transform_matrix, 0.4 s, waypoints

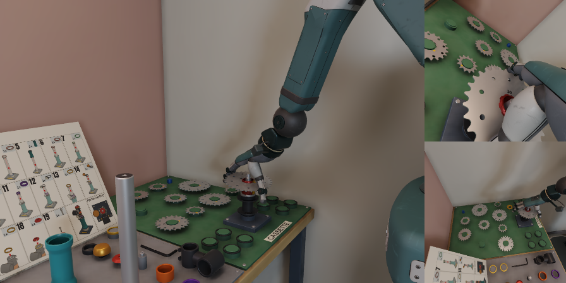R 525 -119 88, 5 3 -100, 94 -34 4, 96, tips 22 -26 115, 24 126 112, 4 119 117. Base. Camera 83 632 405, 58 -79 -20, -81 -59 -1
matrix: 0.336 0.940 0.053 0.525 0.941 -0.337 0.028 -0.119 0.045 0.040 -0.998 0.088; gripper: 0.096; thumb: 0.022 -0.026 0.115; index: 0.024 0.126 0.112; middle: 0.004 0.119 0.117
base: 0.000 0.000 0.000

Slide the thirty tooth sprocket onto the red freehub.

matrix: 0.335 0.940 0.057 0.526 0.941 -0.337 0.028 -0.120 0.046 0.044 -0.998 0.082; thumb: 0.014 -0.026 0.114; index: 0.020 0.120 0.114; middle: 0.004 0.121 0.115
